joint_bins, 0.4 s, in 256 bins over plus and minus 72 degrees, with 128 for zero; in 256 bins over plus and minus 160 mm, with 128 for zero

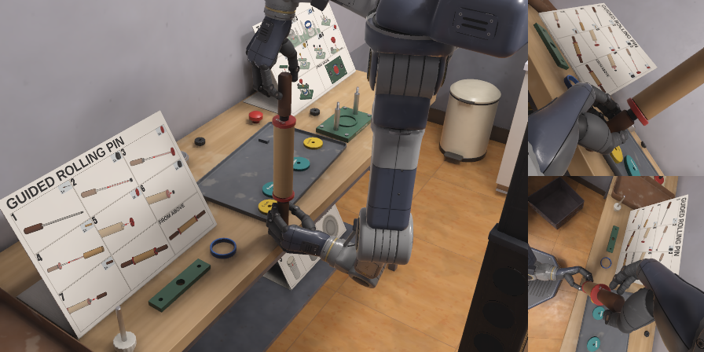R joints -82 91 78 80 -77 -99 -72, 387 103 380, -10 -40 -91, 21 88 -42, 34, tips 15 22 124, 24 72 125, 6 71 125, -10 43 56, -22 42 51. L joints -61 -4 3 36 66 87 59, 387 100 65, 88 -45 13, -44 -89 -11, 20, tips 15 -28 124, 21 -64 126, 5 -62 125, -12 -61 121, -28 -59 109. Torso joints 750. Base. Camera -273 969 904, 52 -64 -57, -77 -64 0

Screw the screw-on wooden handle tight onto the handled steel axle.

131 129 130 119 126 112 45 89 128 128 128 128 128 128 128 128 128 128 128 128 128 128 128 128 128 128 128 128 128 128 12 128 128 128 128 128 128 128 128 128 128 128 128 128 128 128 128 128 128 128
